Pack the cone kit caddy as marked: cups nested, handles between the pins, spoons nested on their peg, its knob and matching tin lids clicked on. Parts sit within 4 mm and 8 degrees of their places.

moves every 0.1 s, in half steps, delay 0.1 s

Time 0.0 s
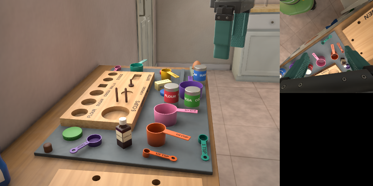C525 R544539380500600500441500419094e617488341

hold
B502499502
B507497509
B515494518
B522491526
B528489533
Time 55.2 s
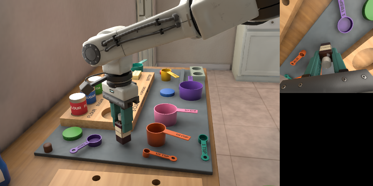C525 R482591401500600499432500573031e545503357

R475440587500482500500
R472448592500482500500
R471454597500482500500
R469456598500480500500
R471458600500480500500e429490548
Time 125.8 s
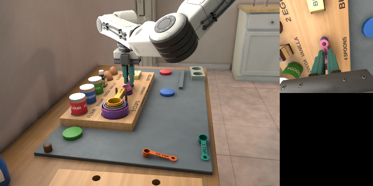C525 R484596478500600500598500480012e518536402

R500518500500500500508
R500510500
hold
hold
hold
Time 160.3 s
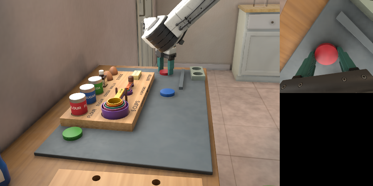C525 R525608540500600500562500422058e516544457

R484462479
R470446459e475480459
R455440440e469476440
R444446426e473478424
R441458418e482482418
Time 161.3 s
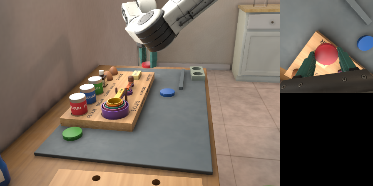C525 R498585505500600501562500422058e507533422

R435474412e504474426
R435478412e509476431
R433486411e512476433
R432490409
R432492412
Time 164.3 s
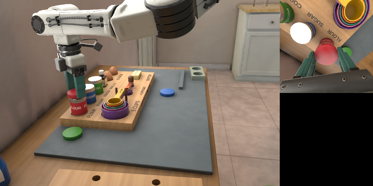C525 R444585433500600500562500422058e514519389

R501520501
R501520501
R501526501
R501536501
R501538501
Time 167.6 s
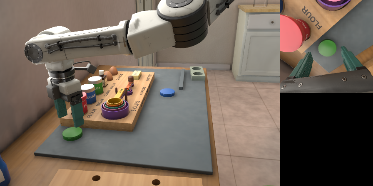C525 R443599410500600501575500434076e520523385

hold
hold
hold
hold
R500518500
R500536500
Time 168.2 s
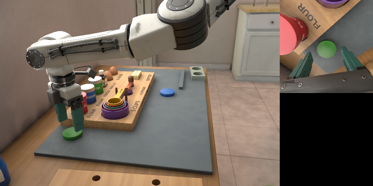C525 R443602410500600501575500433076e520524386

R501540499
R500532497
R501520499
hold
hold
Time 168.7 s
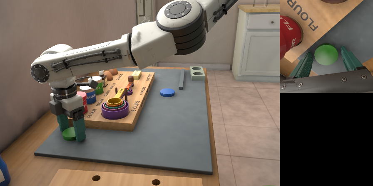C525 R443608410500600500575500433076e520527388

R500498500499500501475
hold
hold
hold
hold
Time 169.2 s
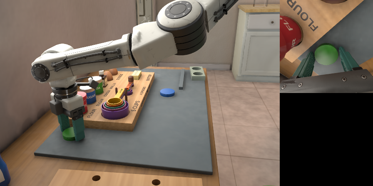C525 R443608410500600500575500433059e520527388

hold
R500496500
R500480503
R499458504
R502432510e497470477
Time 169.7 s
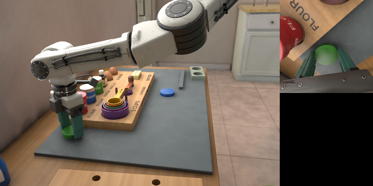C525 R443602410499600500575500433058e520525387

R503412517e495462473
R505402524e491460478
R505404532
R508428555
R513454579
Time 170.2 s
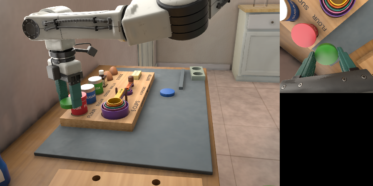C525 R444580421499600500575500433058e519517382

R513474596e474496527
R514484600e469498534
R514494603e470504540
R514498603e470508546
R514502603501500499500e471510550
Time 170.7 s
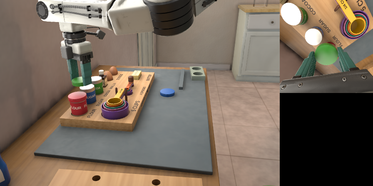C525 R448577448500600500575500433058e511517391

R516506602e471510553
R514516597e474512556
R513520590e477512556
R511518569
R506514545
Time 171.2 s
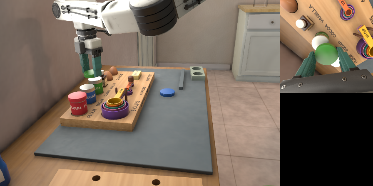C525 R452581470500600500575500433058e505520405

R503506523
hold
hold
hold
hold
R501512499
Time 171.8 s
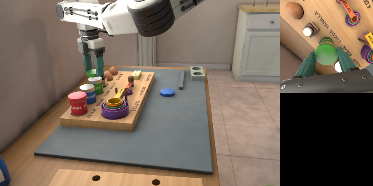C525 R452582472500600500575500433058e504520407

R501524499
R500528500
R499522499
R500520500499500501500
R500520500
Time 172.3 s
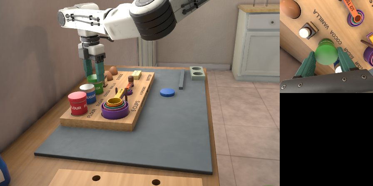C525 R452587471500600500575500434058e505523408

R501526501
R501536501
R503538500
hold
hold
R500512500e499498499
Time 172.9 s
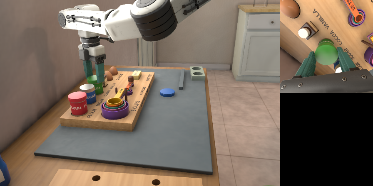C525 R452588472500600500575500434058e505524409

R500492500
R500488500
hold
hold
hold
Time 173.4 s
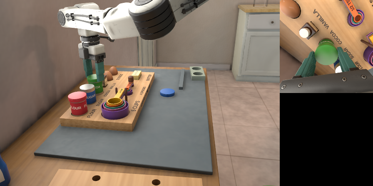C525 R452586472500600500575500433058e505522408

hold
hold
hold
R501496499
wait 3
R500504500
R500510500500500500510
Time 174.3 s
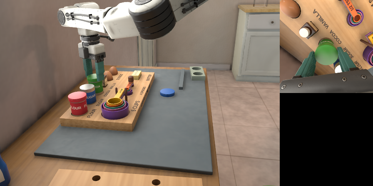C525 R452586471500600500575500433058e505522408

R500508500500500500508
hold
hold
hold
hold
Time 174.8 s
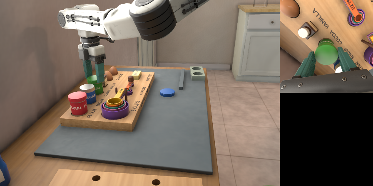C525 R452587471500600500575500433066e505523408

hold
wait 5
R503478500
R511458503500500500509
R547458506
R585474510e522508463
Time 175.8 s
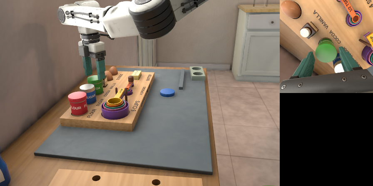C525 R456581472500600500575500434066e506522406

R608488512e530518463
R613496512e533526468
R615504514e535532475
R613510515e534534482
R612518514e535536487
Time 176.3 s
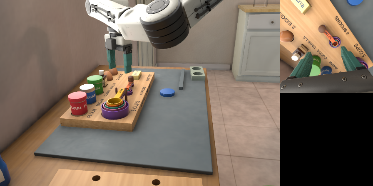C525 R485580475499600500575501434075e514528398

R612526514e537538491
R605540512e538540495
R596554513e540542497
R589564511e541542498
R582564510e538536501
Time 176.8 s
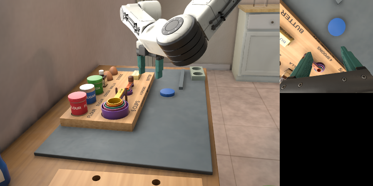C525 R512592478499600500575500434075e525539396

R562550507
R541534504
R521518501
R507506501
hold
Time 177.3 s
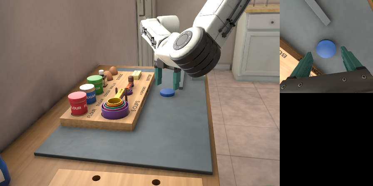C525 R522601479500600500575500434075e529543396

hold
hold
R500514500
R497530500501500499500
R499534501
R500528500
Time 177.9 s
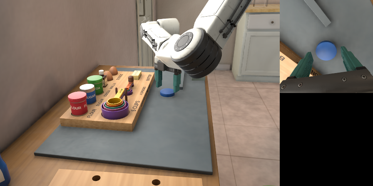C525 R521605479500600500575500434075e531545397

R501516499
hold
R500500500
R500500500500500500476
hold
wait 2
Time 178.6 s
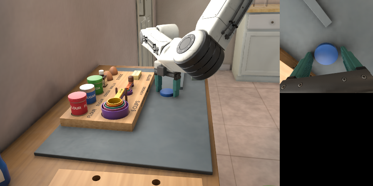C525 R521608479500600500575500434074e532545396

hold
hold
hold
hold
R499496501500500500493
R493480499500500500504
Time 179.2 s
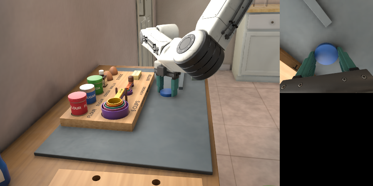C525 R521608479500600500575500434058e531545397

R484462493
R462446485e476474488
R440436478
R425440472
R415450467
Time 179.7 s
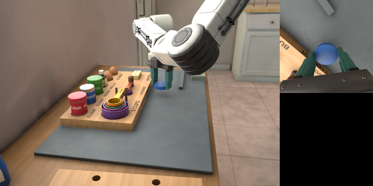C525 R509594475501600500575500433058e526538393

R409458465
R406460465e473456485
R406462465e472456489
R406464465e473460493
R406468465e474464495
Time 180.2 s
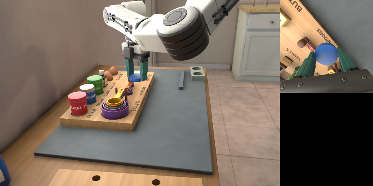C525 R487584466501600500575499433058e519528390

R405472463e473464499
R405482463e475468506
R405490463e475472512
R405502463e475478517
R410510466e475482520
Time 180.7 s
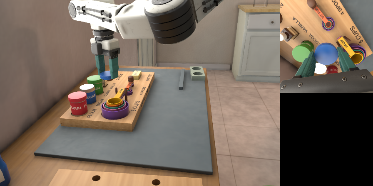C525 R459580456501600500575499433058e512520393

R430510474
R454508484
R477506492
hold
hold
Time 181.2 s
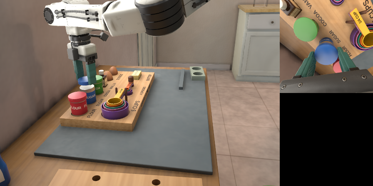C525 R448582452500600500575500433058e508518396

hold
hold
R500512500
R500524500
R500526500499500501500
R501522499
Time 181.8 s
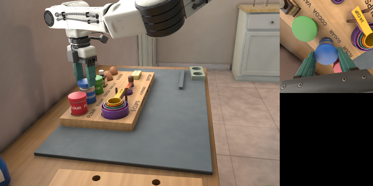C525 R448585452501600500575500433058e509520397

R501520501
R500520500
R500526500
R501534499
R501536499
